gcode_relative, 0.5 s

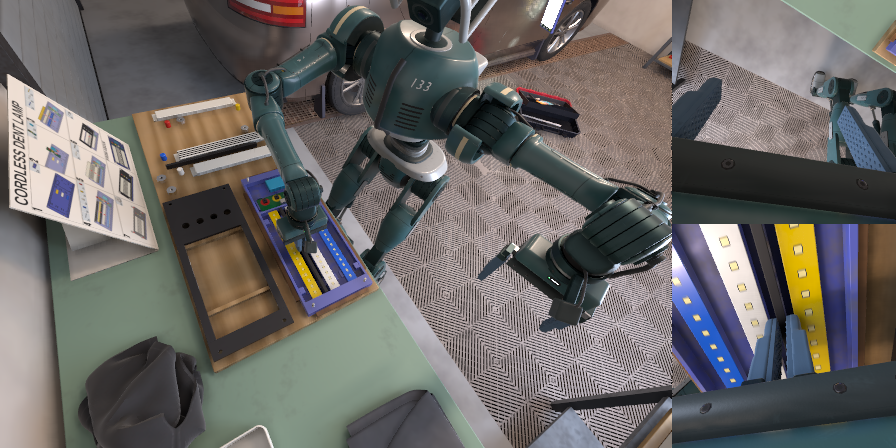R 466 68 866, -2 1 -100, 97 -26 -2, 7. L 352 479 1101, 0 0 -100, 0 -100 0, 110. Base. Camera 748 365 1564, -47 -34 -82, -71 69 12

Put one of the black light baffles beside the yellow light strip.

T1 G91 G1 X-0.3 Y0.1 Z-1.5 A-0.4 B-1.1 C0.0 S0.0
